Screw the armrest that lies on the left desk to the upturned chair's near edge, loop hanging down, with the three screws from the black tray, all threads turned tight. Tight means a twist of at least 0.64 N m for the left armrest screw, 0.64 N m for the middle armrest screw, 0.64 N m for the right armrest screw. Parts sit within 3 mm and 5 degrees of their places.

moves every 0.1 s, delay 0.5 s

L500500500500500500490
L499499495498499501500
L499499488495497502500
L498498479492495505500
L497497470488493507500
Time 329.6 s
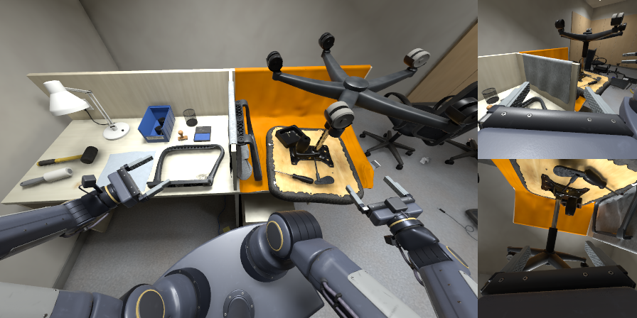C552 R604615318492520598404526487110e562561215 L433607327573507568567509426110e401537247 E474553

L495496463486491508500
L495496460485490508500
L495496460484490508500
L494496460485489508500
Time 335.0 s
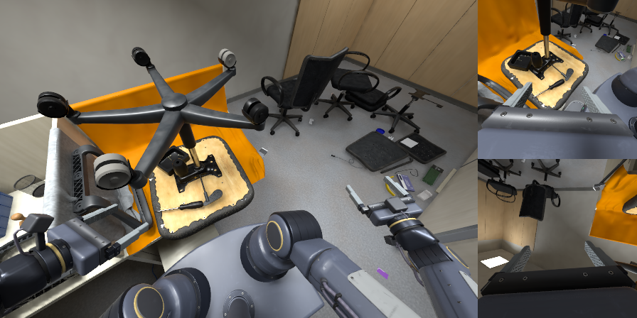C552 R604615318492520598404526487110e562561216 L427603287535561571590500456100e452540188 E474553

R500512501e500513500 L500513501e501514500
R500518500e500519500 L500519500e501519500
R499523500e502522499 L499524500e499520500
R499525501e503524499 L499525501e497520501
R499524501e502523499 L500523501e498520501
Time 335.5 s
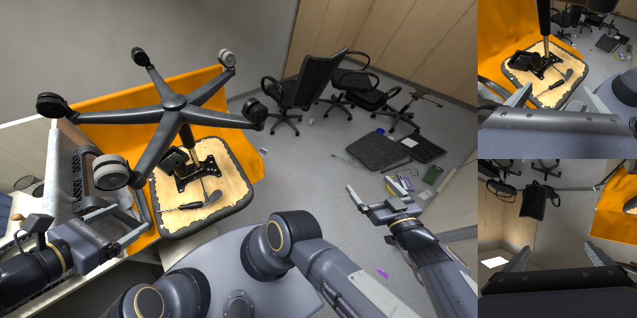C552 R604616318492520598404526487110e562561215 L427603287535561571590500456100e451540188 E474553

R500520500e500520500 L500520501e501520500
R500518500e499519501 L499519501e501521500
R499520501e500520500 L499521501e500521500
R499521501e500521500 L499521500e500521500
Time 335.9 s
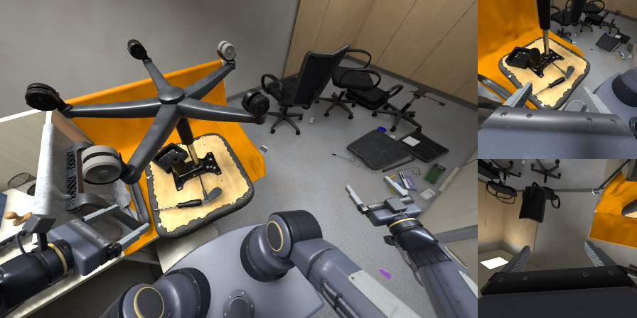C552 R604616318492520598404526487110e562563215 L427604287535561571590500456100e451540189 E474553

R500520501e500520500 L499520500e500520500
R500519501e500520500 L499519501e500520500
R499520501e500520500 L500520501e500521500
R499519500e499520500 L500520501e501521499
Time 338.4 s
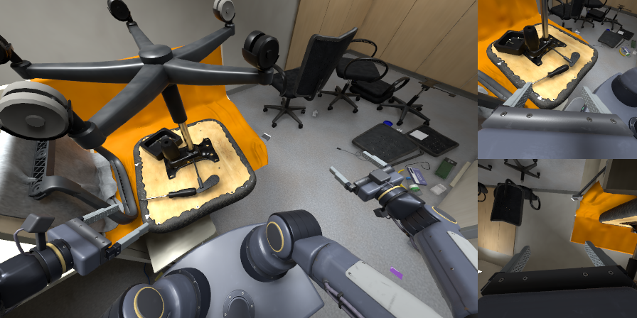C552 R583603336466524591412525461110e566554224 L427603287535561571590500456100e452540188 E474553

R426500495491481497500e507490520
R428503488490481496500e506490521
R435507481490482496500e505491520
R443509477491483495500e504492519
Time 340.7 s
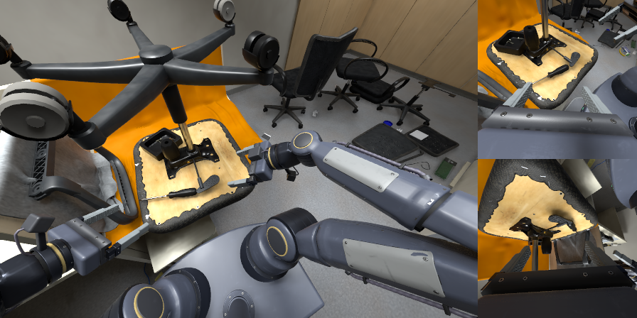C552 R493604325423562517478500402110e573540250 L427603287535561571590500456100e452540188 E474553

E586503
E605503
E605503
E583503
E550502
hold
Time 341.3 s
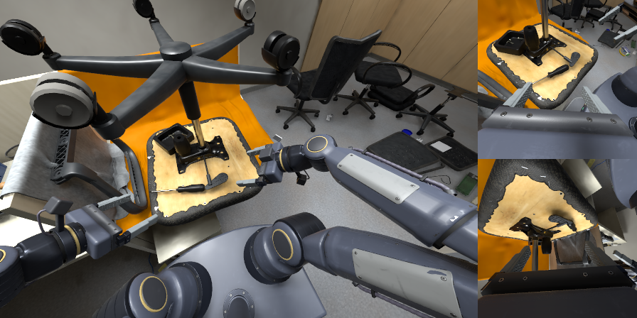C553 R510604324428562531461500408110e574540236 L437603299547561563580500440100e444540197 E485554

hold
hold
hold
hold
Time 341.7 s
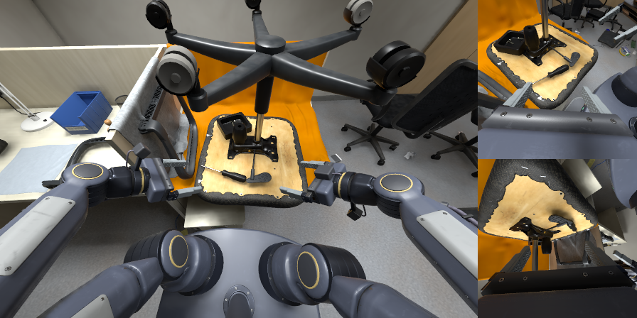C554 R543604313445562556429500430110e569540207 L466603317568561541551500414100e433539220 E507554

hold
L503499509497498501500
L505497519494497501500
L508496529492495502500
L511495538489492503500
L513495542488492504500
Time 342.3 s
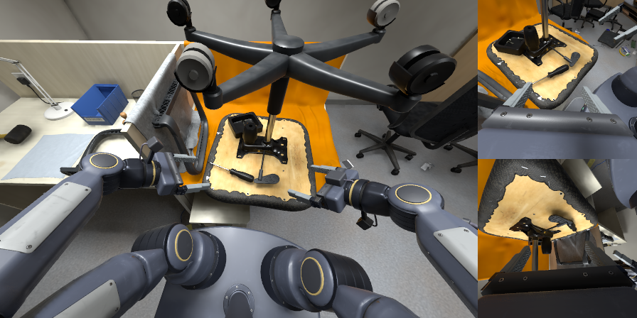C554 R545604312446562558427500432110e568540205 L468603318569561539549500413100e433539222 E509554

L514495545489492504500
L514496546491493504500
L515497546493495503500
L515498545495498503500
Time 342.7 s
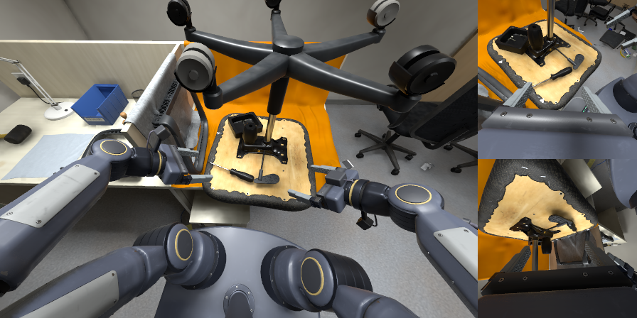C554 R545604312446562558427500432110e568540205 L471602327565567536554493416100e430533236 E509554

L515500544497500503500
L516502544499502503500
L517503544501504502500
L517505544503507501500
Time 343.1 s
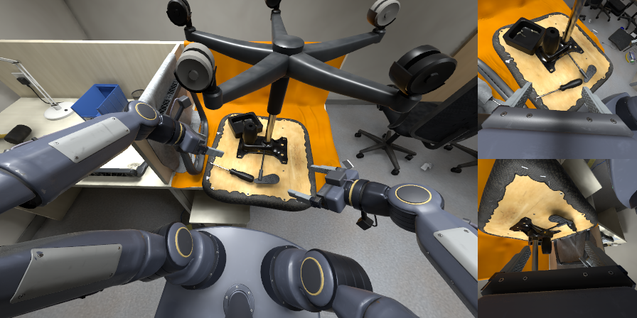C554 R545604312446562558427500432110e568540205 L477600347557576531563483425100e425529261 E509554

L517507544505509501500
L518508544507511501500
L518509542508513500500
L517509540508513500500
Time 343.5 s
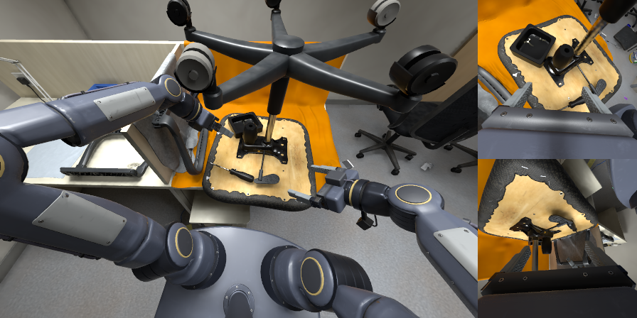C554 R545604312446562558427500432110e568540205 L484600366554580527563483424100e420533286 E509554

L516508538509513500500
L513506529507510499500e505523530
L508504518505506499500e502517519
L503501509
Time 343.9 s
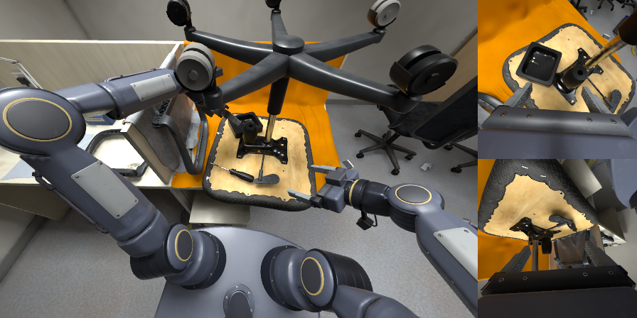C554 R545604311446562558427500432110e568540205 L492604386557579524551489415100e422542308 E509554

L501499502501501500500
hold
hold
hold
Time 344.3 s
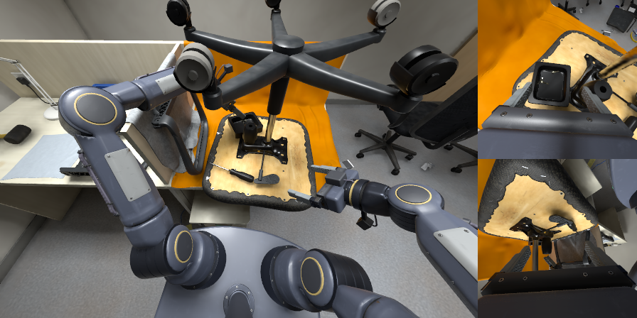C554 R545604311446562558427500432110e568540205 L499607401561576522536498407100e424552321 E509554

hold
hold
hold
hold
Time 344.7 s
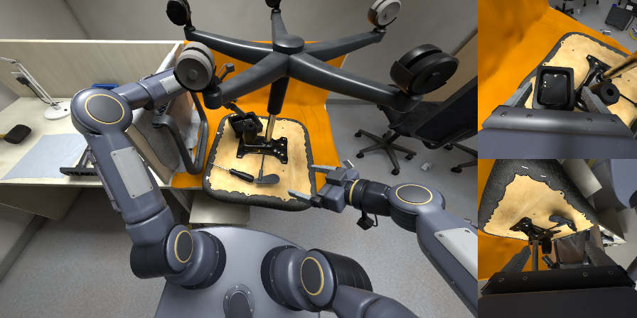C554 R545604311446562558427500432110e568540205 L499607402561576522534500406100e425552322 E509554

L499499497
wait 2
L500499499
hold
L500499499501500500460
L501500499505504502460
L502501498509510506460
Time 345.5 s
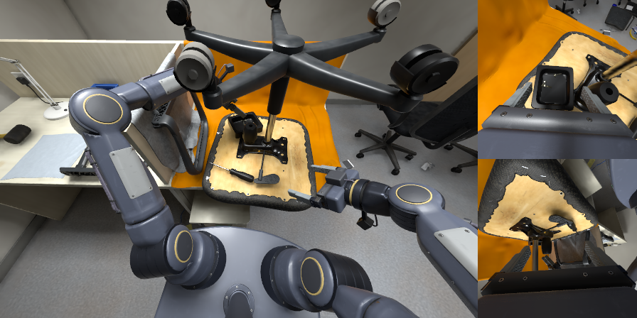C554 R545604311446562558427500432110e568540205 L499607402561576522534500406100e424552321 E509554

L503502497515517511500
L504503497521524515500
L505504496523528517460
L505504496523529518460
L504504496522530518460
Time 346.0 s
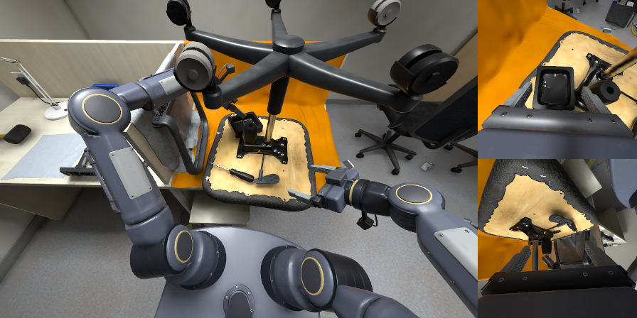C554 R545604311446562558427500432110e568540205 L500608401560577523527508404100e425552321 E509554

L505504496522532520500
L505504497521531520500e505501503
L505504496519532520500
L504505496518532521500
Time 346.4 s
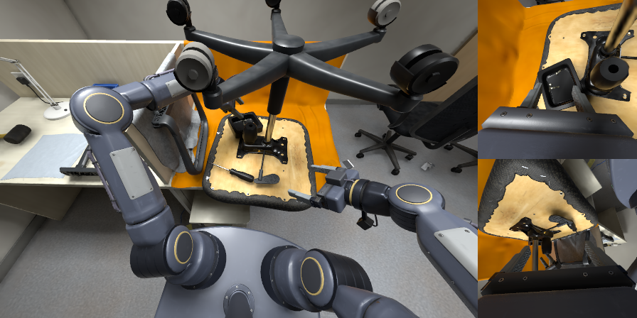C554 R545604311446562558427500432110e568540205 L501610400551582527484540410060e427551321 E509554

L504504496517533522500
L504504496515533521500
L504504497513534522500
L502504498511534522500
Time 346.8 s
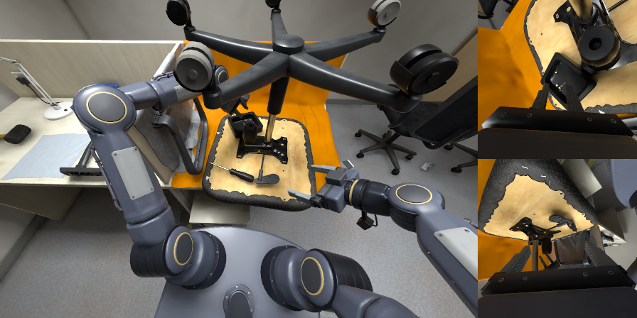C554 R545604311446562558427500432110e568540205 L504612399540586532433551446020e429551322 E509554

L502503498510534521500e506506509
L501503498508536521500
L501503499506536520500
L500503500505536519500
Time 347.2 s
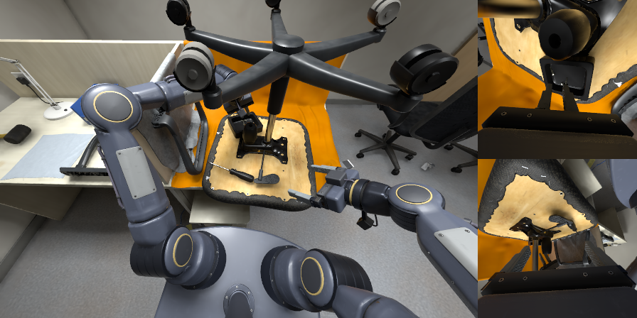C554 R545604311446562558427500432110e568540205 L505614398528589536405530499020e433551324 E509554

L500504500504537520500
L498504501502537519500
L498503501500538518500e507513511
L498503501500538517500
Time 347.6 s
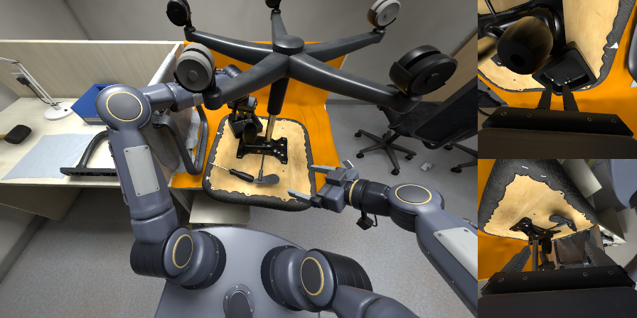C554 R545604311446562558427500432110e568540205 L506616398518592534414498551020e436554327 E509554

L498504501499539517500
L499503501498540516500
L498503502497540515500
L498503502496541514500
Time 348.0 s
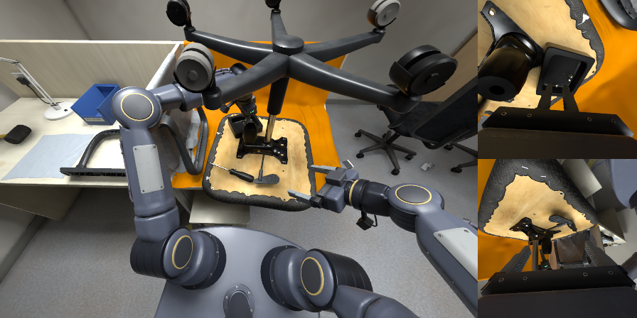C554 R545604311446562558427500432110e568540205 L506618398510595530459477588020e439558332 E509554

L498503501495540513500e511513509
L498503501495539513500
L498503501494540513500
L499503501494539511500
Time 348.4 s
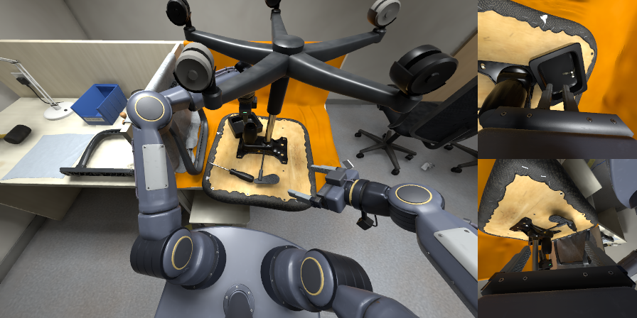C554 R545604311446562558427500432110e568540205 L505620399502597523522477595020e444563336 E509554

L498503503493537510500
L499504507494530507500
L502507511496520504500
L504508514498510503500
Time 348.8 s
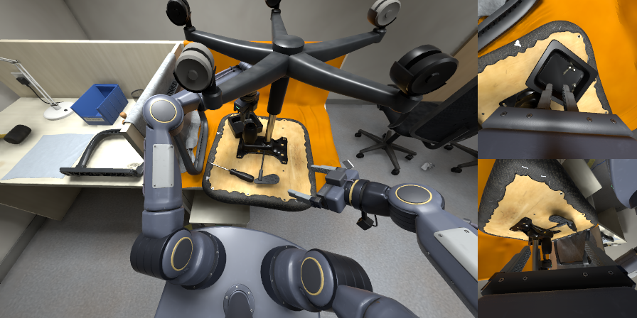C554 R545604311446562558427500432110e568540205 L505621400494599515575494565020e450568339 E509554

L505507514499504502500
L503504509500502500500
hold
L499499500
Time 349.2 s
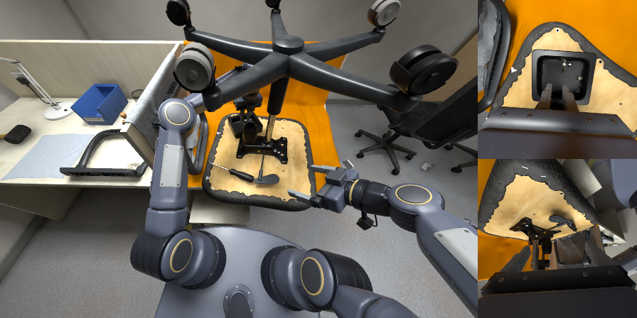C554 R545604311446562558427500432110e568540205 L505624404489599510596508527020e457573341 E509554

hold
hold
hold
hold
